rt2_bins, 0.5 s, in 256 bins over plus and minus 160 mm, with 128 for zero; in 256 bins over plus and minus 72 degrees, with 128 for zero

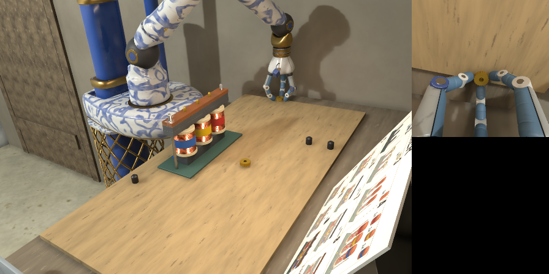R 367 349 26, -1 0 -100, -99 11 1, 28, tips 0 -23 146, 23 14 146, -15 9 145. Base. Camera 1045 -655 498, -66 60 -46, 70 71 -9

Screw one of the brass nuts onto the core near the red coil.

0 128 128 136 128 128 128 174 128 125 129 129 128 129 124 130 129 128 128 128
